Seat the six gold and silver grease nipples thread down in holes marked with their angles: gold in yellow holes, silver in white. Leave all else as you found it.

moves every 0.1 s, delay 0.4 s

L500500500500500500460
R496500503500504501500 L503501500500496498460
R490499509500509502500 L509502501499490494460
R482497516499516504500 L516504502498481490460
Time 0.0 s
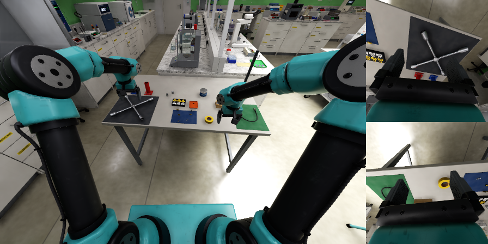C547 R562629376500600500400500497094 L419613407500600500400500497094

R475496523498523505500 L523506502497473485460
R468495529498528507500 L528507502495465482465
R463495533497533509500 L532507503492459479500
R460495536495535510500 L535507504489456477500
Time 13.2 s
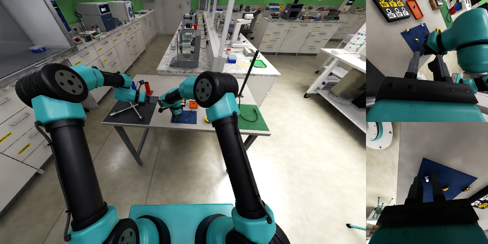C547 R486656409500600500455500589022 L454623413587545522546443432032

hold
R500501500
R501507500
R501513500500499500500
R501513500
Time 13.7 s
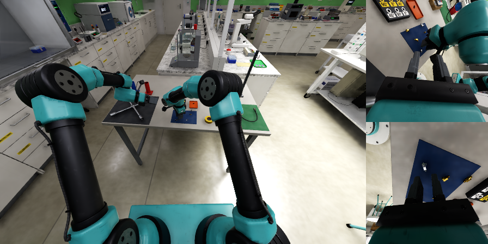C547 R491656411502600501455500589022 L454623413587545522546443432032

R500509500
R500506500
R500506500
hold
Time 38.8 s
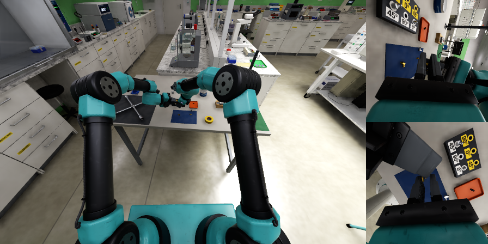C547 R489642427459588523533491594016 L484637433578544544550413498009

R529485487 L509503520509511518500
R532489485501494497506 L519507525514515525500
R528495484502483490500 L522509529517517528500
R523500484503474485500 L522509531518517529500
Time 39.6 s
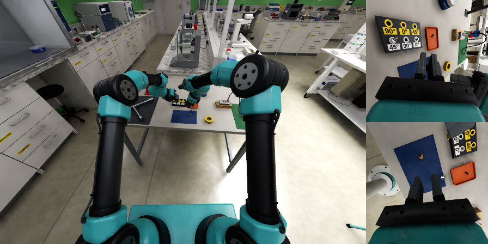C547 R506636419464591519517486598022 L490639446566565536575444465009

R523502485499468485500 L511517515511507512500
R519502487498473487500 L505516507505503505500
R515502490498480490500 L502509503
R510501493499487494500 L501502501501500500500
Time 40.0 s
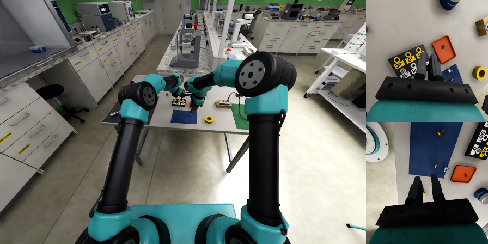C547 R516637412480598508464485592022 L498643459547577544576490436009

R504500498499495497500
hold
R500500500500500500500
hold
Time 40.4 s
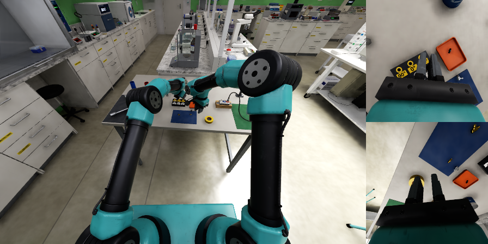C547 R524637407496600502432496573022 L500648462543577548574500433009

hold
L501501509
L503503517
L502508514
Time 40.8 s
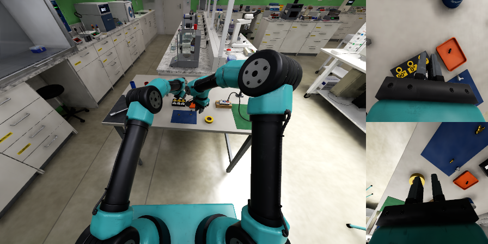C547 R525637407497600501430497571022 L500648462543576548574500433009

L501511506
L500511502
L501508501
L500505500
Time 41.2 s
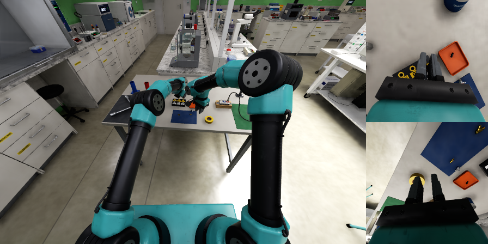C547 R525637407497600501430497571022 L501649466543577548574500433009

L500505500
L500505500
L500506500
L500504500
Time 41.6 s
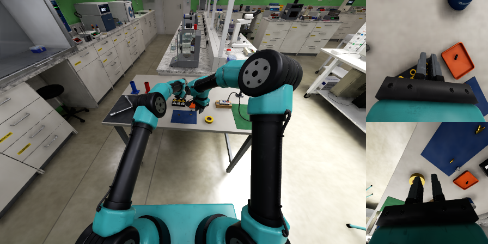C547 R525637407497600501430497571022 L501653467543576548574500433009

hold
hold
L500502500500500500510
L500502500500500500509
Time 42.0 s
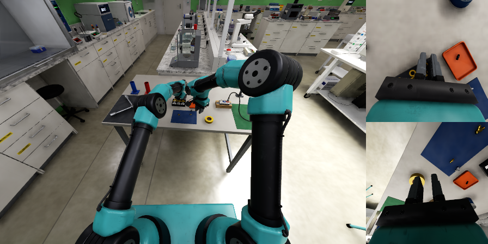C547 R525637407497600501430497571022 L501655467543576548574500433009

hold
hold
hold
hold
R494502503500492500500 L500484499
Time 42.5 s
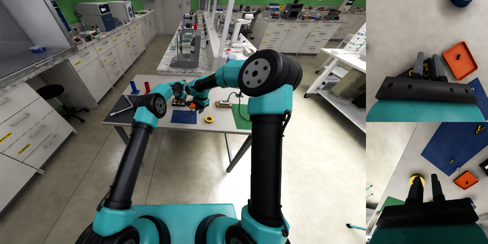C547 R525637407497600501430497571022 L501655467543576548574500433018

R487505506500482500500 L498469497499500500514
R480507509501472499500 L489465489495499498500
R475509512501464499500 L478471478489498495500
R469511515501456500500 L467477466485498491500
R466513517502451500500 L462484458482497488500
R464513517502449499500 L458486456482497487500
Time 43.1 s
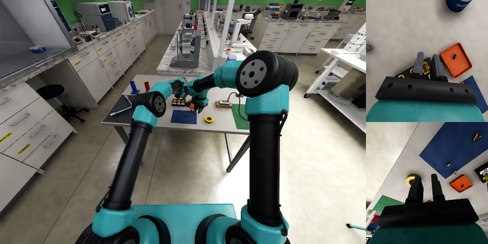C547 R522638408497600501422497562022 L501649466543576548574500433023

R464513517502448499500 L459486456483498486500
R463513518502446500500 L457485455484498484500
R466512517501450500500 L459485456485499483500
R471512514501456499500 L457484455486499481500
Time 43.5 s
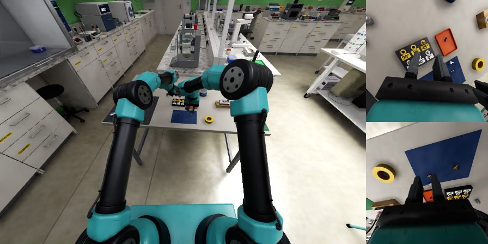C547 R511642413497600501401497512022 L490639455550579536575481437032

R478512511502465499500 L459484457488498481500
R482516509501480500500 L462485461490498482500
R485520507500493500500 L467487466492498483500
R491513504 L475490474495499487500
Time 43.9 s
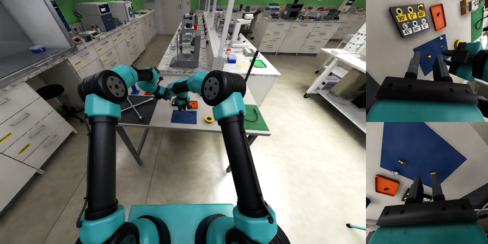C547 R493648422497600501427499432022 L471632434568571519568448449032

R497504502 L483493483497499491500
L492497492
hold
hold
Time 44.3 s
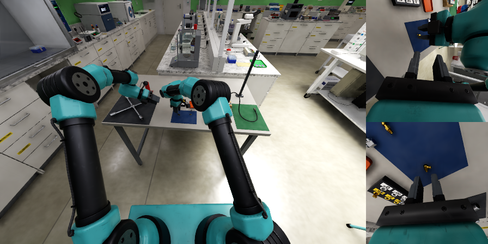C547 R485655425498600501454500411022 L455626417584553513553425460032

hold
R499508500
R498516500
R499516500500501500500
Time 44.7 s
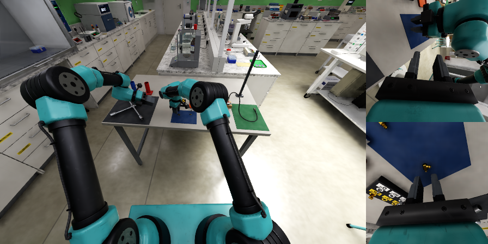C547 R484656426498600501454500411022 L450624412588546512547420463032

R500509500
R500504500
hold
R500501500500500501478
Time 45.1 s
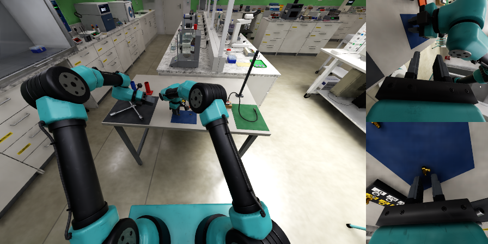C547 R484661426498600501453500412022 L450624412588546512547420463032

hold
hold
hold
hold
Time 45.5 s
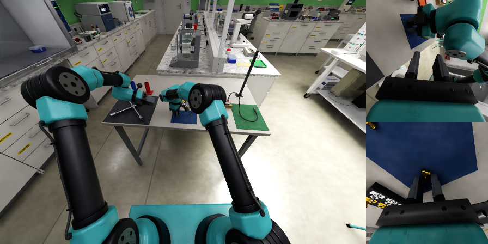C547 R484662426498600501453500412022 L450624412588546512547420463032

hold
hold
hold
R500488499
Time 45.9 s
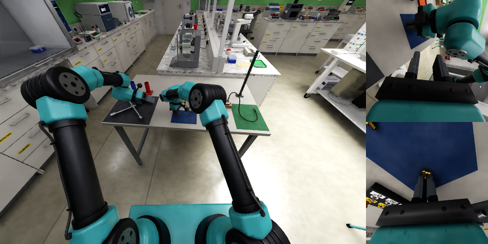C547 R484662426497600501453500412005 L450624412588546512547420463032

R501476499500502500500
R503476498499512503500
R506485495497525506500 L500500500
R508490494495537509500
R508492493493545511500
R509493492492549512500
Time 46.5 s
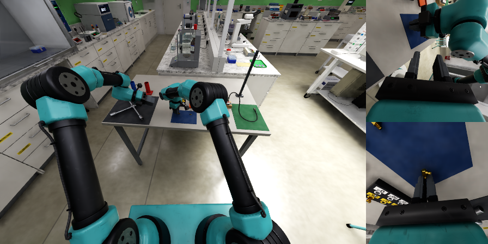C547 R484657426497600502452500412005 L450624412588546512547420463032

R510493491490550511500
R511494491488550511500
R510494492487549511500
R510493492486548511500
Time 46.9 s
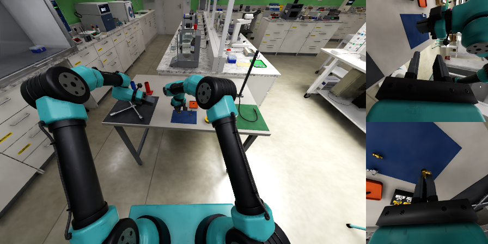C547 R487652423485599499416487447005 L450624412588546512547420463032

R510493492484548511500 L502500500
R510494492483548511500 L514501504
R511495493483547511500 L528503509
R511494493482546511500 L542505514
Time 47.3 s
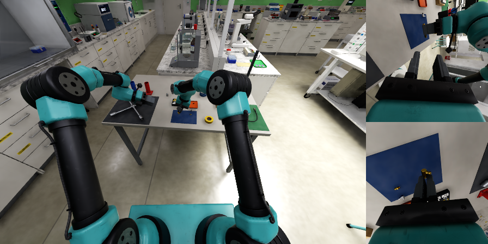C547 R491649420468595501407469521005 L450624412588546512547420463032

R510493492481545512500 L552505517
R511494493480545512500 L559505519
R510494493480543512500 L559506519
R509495494482536511500 L553507515
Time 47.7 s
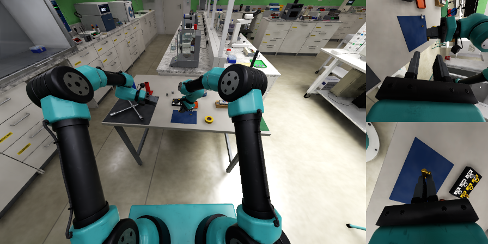C547 R496647416455589506453470583005 L456624414588546512547420463032

R508496495485529509500 L545508509
R505498497489520506500 L533511500
R503498498494513504500 L522513492
R501498499497507502500 L511509493
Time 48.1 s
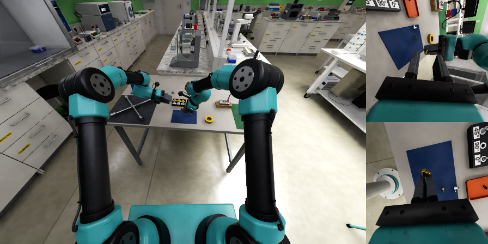C547 R500644414447584513512492599005 L477626421588546512547420463032

hold
hold
hold
L504505496500501499488
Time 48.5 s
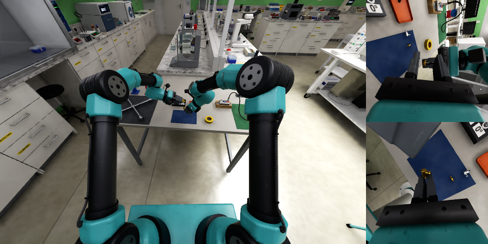C547 R503643412443580518550516585005 L496631423588546512547420463032

L509509493
L510510492
L508507493
L506506495499500500500
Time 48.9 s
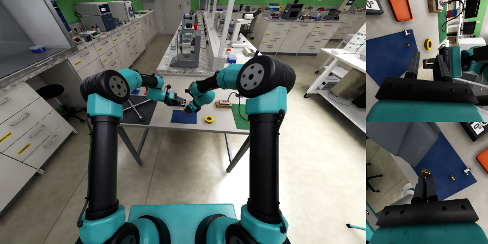C547 R503643412443580519551517584005 L497632422588546512547420463031

L504504497
L502501499500500500500
hold
hold
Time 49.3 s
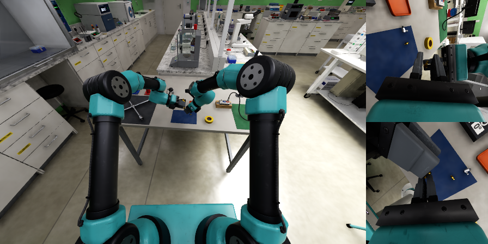C547 R503643412443580519551517584005 L501636419588545511546419463020

L500500500500500500480
hold
hold
hold
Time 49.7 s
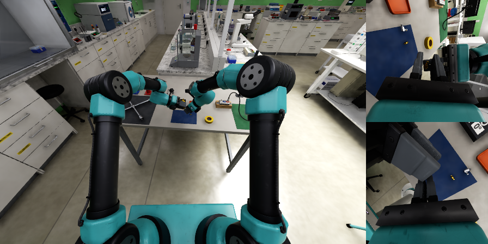C547 R503643412443580519551517584005 L501637418588545511546419463020

hold
hold
R500500500500500500512
hold
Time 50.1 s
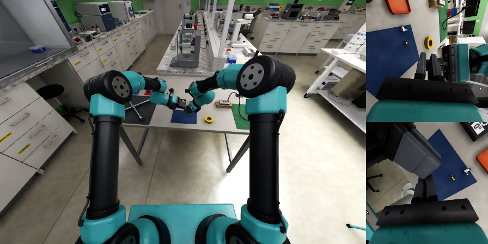C547 R503643412443580519551517584004 L501637418588545511546419463009

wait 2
R505497497 L497498504501500501500
R515490491 L492495511502500503500
R524486489501499500506 L488497521504501508500
R529487491502496499500 L487503533508501515500
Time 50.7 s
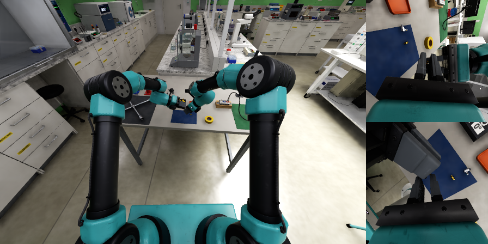C547 R503643412443580519551517584016 L501637418588545511546419463009

R523492496504488495500 L486509545513501521500
R512497501508476489500 L483511554517500525500
R504501505510468486500 L481512561521499527500
R501503507510466485500 L481511562524499526500
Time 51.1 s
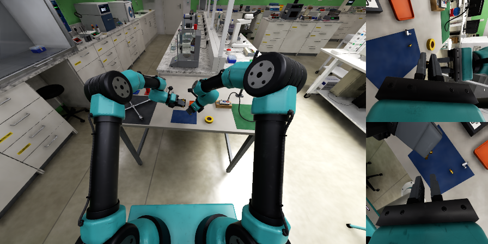C547 R507640409443580519551516584016 L499635422587548512549422461009

R501504509510465485500 L482510559524499524500
R500503510510464485500 L484509552522499521500
R500504511509465485500 L490512537516499514500
R500504512508466484500 L495519520509499507500
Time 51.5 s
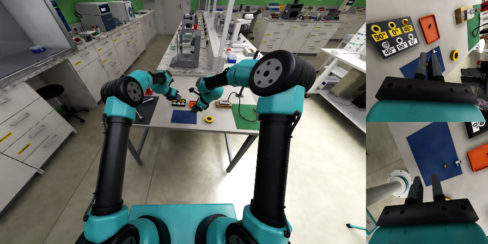C547 R515637408448585512529504596022 L492639442568570522569450447009

R501504512506466484500 L498519508
R501503512505466484500 L500510502
R501503511505470485500 L500503501
R500502509503477488500
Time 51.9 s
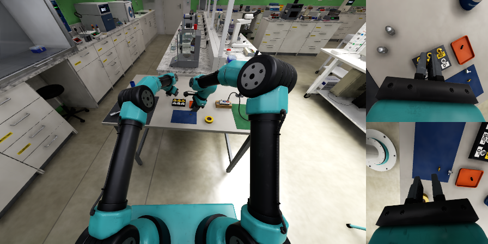C547 R515639413467594502469487594022 L484644466542577548579496438009

R501501506502486493500
R500500502501494497500
R500500500
hold
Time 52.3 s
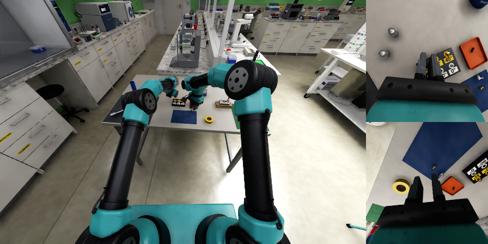C547 R516640418490600500425493566022 L484649469540576551579500439009

hold
L500506500
L500512500
L500512500
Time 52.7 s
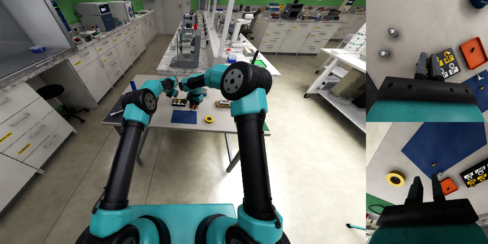C547 R516640419497600500417497555022 L484649469540577551579499439009

L500507500
L500506500
L500506500
L500505500
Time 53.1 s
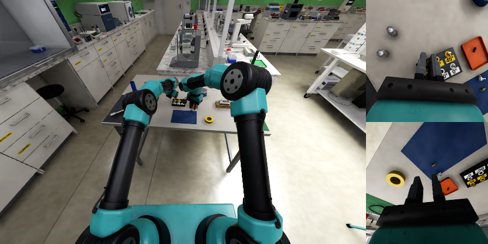C547 R516640419497600500417497556022 L484652469540577551579499439009

hold
hold
L500501500500500501510
L500501500500500501509
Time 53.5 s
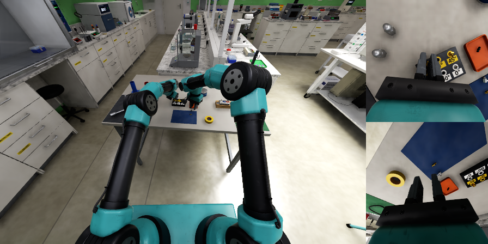C547 R516640419497600500417497556022 L484655469540576551579499439009

L500500500500500500500
hold
hold
hold
